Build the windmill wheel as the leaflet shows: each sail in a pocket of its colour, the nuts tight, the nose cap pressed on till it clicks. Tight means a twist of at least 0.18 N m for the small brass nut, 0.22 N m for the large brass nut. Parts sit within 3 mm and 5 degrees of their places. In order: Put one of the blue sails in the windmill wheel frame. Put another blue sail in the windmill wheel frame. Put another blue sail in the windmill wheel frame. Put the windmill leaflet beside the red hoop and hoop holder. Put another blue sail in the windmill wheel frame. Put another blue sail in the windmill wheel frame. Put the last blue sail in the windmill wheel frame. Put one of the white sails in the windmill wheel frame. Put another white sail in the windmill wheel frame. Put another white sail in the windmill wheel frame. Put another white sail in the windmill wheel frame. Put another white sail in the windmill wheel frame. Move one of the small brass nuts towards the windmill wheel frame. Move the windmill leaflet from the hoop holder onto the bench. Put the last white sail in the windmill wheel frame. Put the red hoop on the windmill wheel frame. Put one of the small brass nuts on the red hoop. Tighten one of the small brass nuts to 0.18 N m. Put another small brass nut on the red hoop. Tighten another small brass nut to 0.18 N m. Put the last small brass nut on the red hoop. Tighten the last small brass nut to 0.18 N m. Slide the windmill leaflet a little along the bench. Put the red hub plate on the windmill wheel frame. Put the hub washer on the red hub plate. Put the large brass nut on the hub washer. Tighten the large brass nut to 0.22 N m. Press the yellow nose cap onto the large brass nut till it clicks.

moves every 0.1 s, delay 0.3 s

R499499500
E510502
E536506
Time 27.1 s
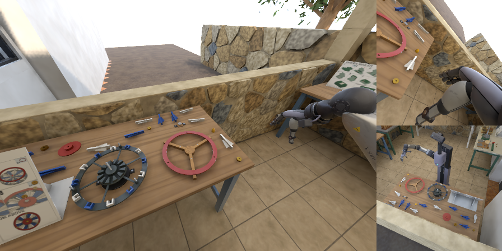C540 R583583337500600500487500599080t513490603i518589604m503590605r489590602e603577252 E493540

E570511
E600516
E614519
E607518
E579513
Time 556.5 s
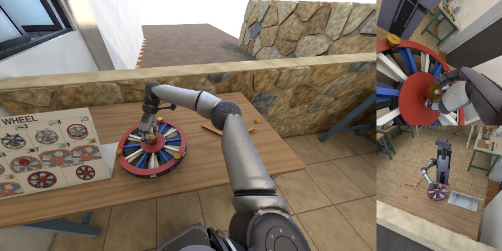C546 R455610336500600500459500409029t513517605i520559606m506560606r492534555e523564319 E474546

R499499499500566500500t501517496i499490498r500500498
R499499500500568501500m500490498r500500498
R499499500500568501500r500500498
R499499500500564502500m499490497r500500498
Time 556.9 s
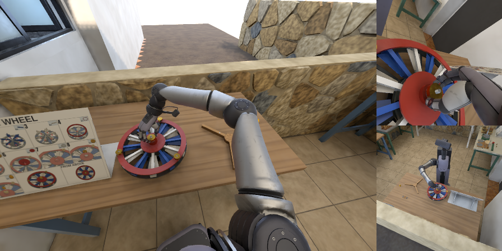C546 R455610336502600501418502443027t513519604i521559605m506560605r492534552e537561318 E474546

R499499499500561501500
R499499499500557501500r500501498
R499499499500556501500e455425455
R500499500500556500500t502516496i498492498m500492497
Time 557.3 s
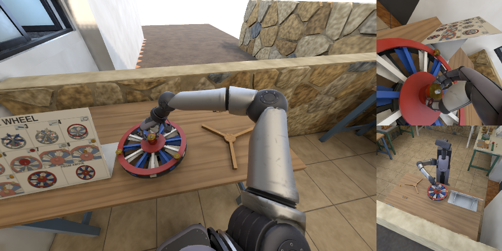C546 R454610336501600500401501513027t513518605i521558605m505559605r492534549e545547312 E474546

R501499501500558500500t502513497i498494498m500494498r500501499
R501499501500560500500t503516496i498493498m500492497
R502499501501564500500t503514497i498493498m500493498e428478447
R502499501501566501500t502513497r500501499
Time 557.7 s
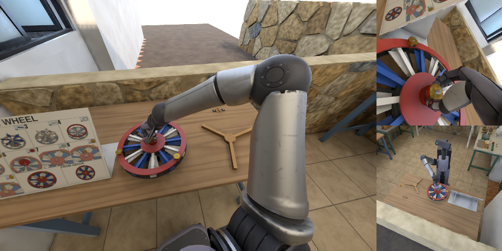C546 R454611336501600499428502569027t512518604i521557605m505559605r492535548e527524296 E474546

R502499501501568500500
R501499500501568500500t500514497e453513487
R501499499500568500500t500517496i499492498e461520502
R501499499500568500500t500519495i499492498m500493498e470526516
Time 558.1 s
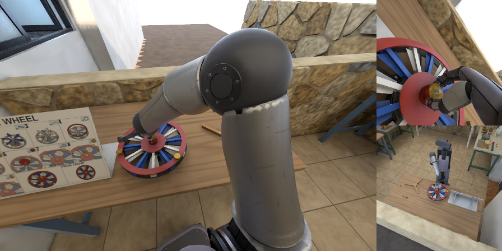C546 R455610337500600499493501600028t514518605i520558605m505558605r492536547e506519281 E474546

R501499498500568500500t501520495e475532525
R501499498500568500500e478536530
R501499498500568500500
R501499498499568500500
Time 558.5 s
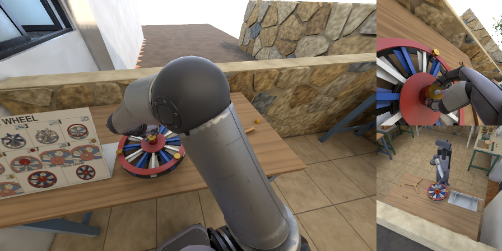C546 R455610337499600500564500576027t513517605i520557605m506558605r492536547e495526283 E474546

R501499498499568500500e483541524
R501500498499565500500
R500499498500548500500
R500499498
